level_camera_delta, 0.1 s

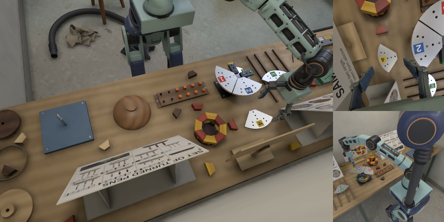R 483 724 403, -1 100 1, -34 -1 94, 100. Base. Camera 1662, 7 89 45, 100 -8 0

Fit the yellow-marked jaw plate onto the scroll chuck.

R502538497499500499500 B500500500
